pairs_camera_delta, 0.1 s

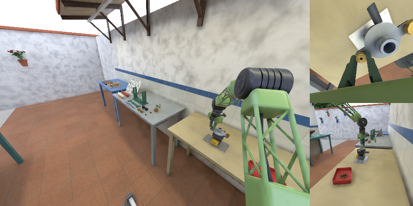R 517 225 935, 1 90 44, 35 40 -84, 25. Base. Camera 740, 0 -90 -43

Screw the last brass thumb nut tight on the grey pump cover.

rotation rx=+0.0 ry=+18.9 rz=+9.1 grip=-4 | base forward=+0 left=+0 turn_left=+0.0
